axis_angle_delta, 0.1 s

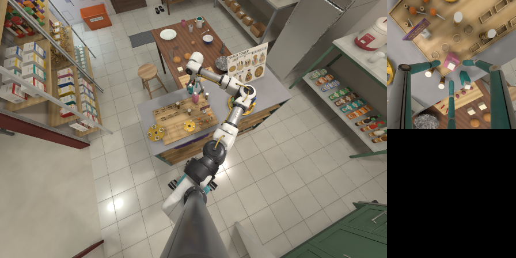R 464 -590 162, 0 0 -100, 100 -3 0, 67, tips 0 -40 199, 35 20 199, -34 20 200. Base. Head -50 68. Camera 25 -56 1041, 24 -28 -93, -76 -65 0

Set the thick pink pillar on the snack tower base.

position: 0.1 0.1 -1.6; rotation: 0.10 0.10 0.99 0.5; gripper: 6.7; thumb: 0.0 0.1 0.0; index: 0.0 0.0 0.0; middle: 0.0 0.0 0.0
base: 0.0 0.0 0.0
head: 0.1 0.0
